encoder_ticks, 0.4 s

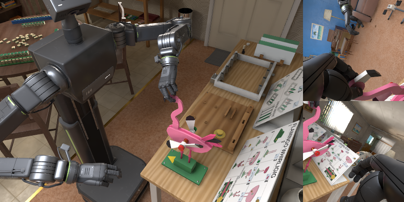R joints -46 69 43 132 94 -34 -6, 413 -280 309, 26 41 -88, 82 38 42, 36, tips 13 15 105, 20 64 106, 5 64 105, -8 34 55, -18 32 50. L joints 87 47 -70 125 80 -59 -17, 461 36 411, 50 -7 -86, 0 100 -8, 4, tips 12 -29 105, 20 -45 106, 5 -47 106, -9 -36 47, -18 -35 43. Torso joints 827. Base. Camera 733 -494 981, -41 59 -70, 84 53 -4
1522,2836,2532,3551,3123,1663,1982,36,13,15,105,20,64,106,5,64,105,-8,34,55,-18,32,50,3041,2579,1253,3471,2962,1376,1854,4,12,-29,105,20,-45,106,5,-47,106,-9,-36,47,-18,-35,43,827,0,0,2048

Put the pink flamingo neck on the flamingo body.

1522,2836,2532,3551,3123,1663,1982,37,13,15,105,20,64,106,5,64,105,-8,34,55,-18,33,50,3024,2586,1245,3480,2939,1388,1858,0,15,-47,98,17,-36,102,5,-39,102,-9,-35,48,-18,-35,43,827,0,0,2048
